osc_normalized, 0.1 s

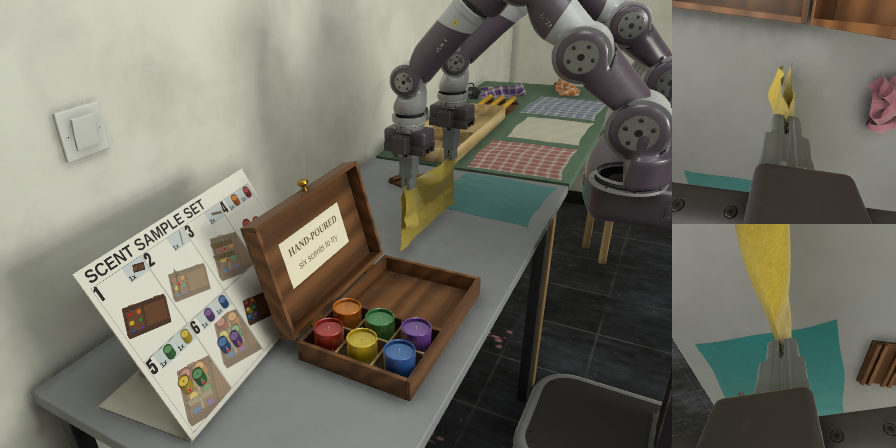R 462 34 181, 0 0 -100, 100 -5 0, 2. L 476 241 183, 0 0 -100, 100 -6 0, 2. Base. Camera -5 1253 650, 50 -74 -45, -85 -53 -6

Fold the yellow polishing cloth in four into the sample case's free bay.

[0.019, -0.004, -0.002, 0.001, -0.015, 0.023, 0.95, 0.008, -0.002, 0.001, 0.009, 0.001, 0.028, 0.95, 0.000, 0.000, 0.000]
